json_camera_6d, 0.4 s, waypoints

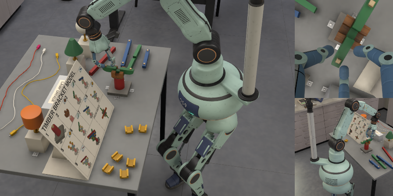R -181 -164 1747, 29 68 67, -19 73 -66, 38, tips 0 -27 147, 23 14 146, -23 14 147. Base. Camera 1225, -1 -73 -68
{"arm": {"position": [-0.181, -0.164, 1.747], "rotation": [0.938, -0.063, -0.340, -0.191, 0.726, -0.661], "gripper": 0.038, "thumb": [0.000, -0.027, 0.147], "index": [0.023, 0.014, 0.146], "middle": [-0.023, 0.014, 0.147]}, "base": [0.000, 0.000, 0.000]}

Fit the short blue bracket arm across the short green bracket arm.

{"arm": {"position": [-0.144, -0.204, 1.775], "rotation": [0.832, 0.198, -0.518, -0.496, 0.683, -0.536], "gripper": 0.046, "thumb": [0.000, -0.031, 0.147], "index": [0.027, 0.016, 0.146], "middle": [-0.027, 0.016, 0.147]}, "base": [0.000, 0.000, 0.000]}
